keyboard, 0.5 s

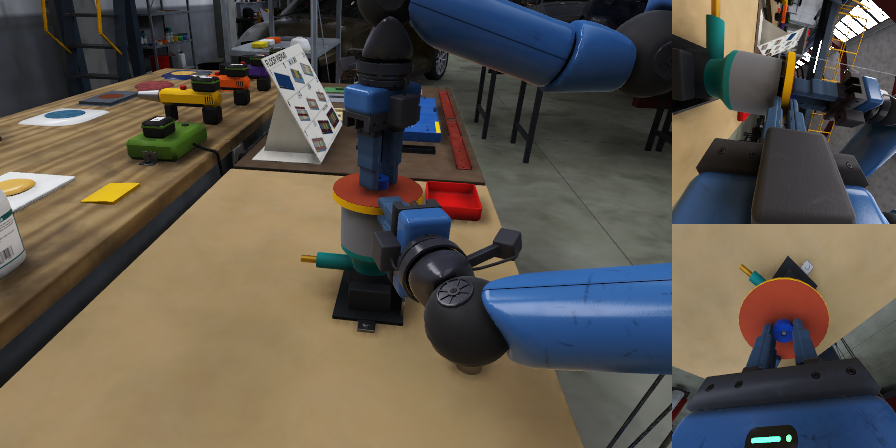R 62 225 600, 0 100 0, 75 0 66, 27. L 73 249 538, -19 0 98, 0 -100 0, 10. Base. Camera 416, 1 44 90, 100 -1 0

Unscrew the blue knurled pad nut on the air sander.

R> f1 q20 z15 L> x10
